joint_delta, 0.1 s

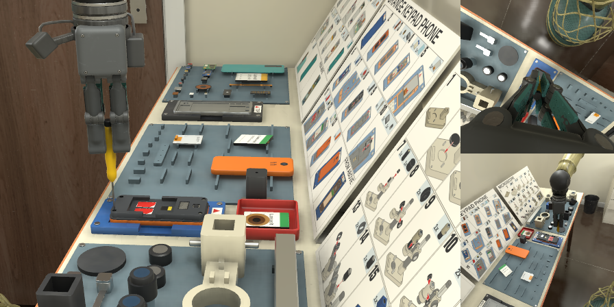R joints 122 44 47 134 -85 -61 -114, 523 -155 126, -2 0 -100, -23 97 0, 6. Torso joints 677. Base. Camera 726 -852 404, -6 92 -39, 100 7 0

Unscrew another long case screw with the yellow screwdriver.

R507496492499506507741494 T501 B500500500
